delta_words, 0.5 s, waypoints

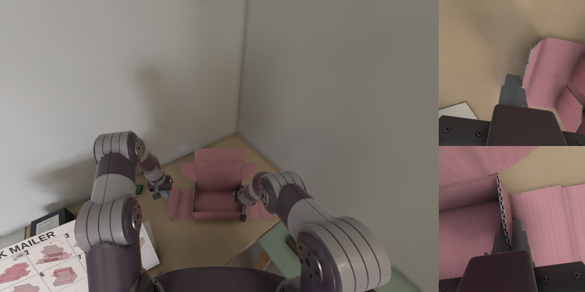R 111 802 469, 0 88 47, 100 0 0, 6. L -247 760 456, 10 99 -1, 99 -10 2, 0. Base. Camera 822, 0 69 72, 100 0 0

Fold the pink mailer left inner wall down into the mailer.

R left 1 down 9 near 1 tipaway 0 close 6 L left 23 down 40 tipright 7 B500500500
